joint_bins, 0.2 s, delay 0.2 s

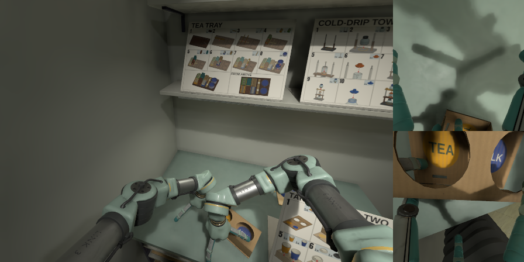R joints 74 28 -116 111 -138 85 50, 358 -139 48, -8 -10 -99, -96 -27 10, 142, tips 0 -79 148, 98 56 127, -71 41 146. L joints 67 -11 -108 48 -135 86 43, 520 -58 18, 10 17 -98, 99 -2 10, 142, tips 0 109 127, 96 -55 129, -96 -55 128. Torso joints 473. Base. Camera 113 -12 750, 83 -11 -54, -13 -99 0

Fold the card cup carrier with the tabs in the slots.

128 128 128 128 128 128 128 255 128 128 128 127 131 128 128 128 128 128 128 128 128 128 128 128 255 128 128 128 128 128 128 128 128 128 128 128 128 128
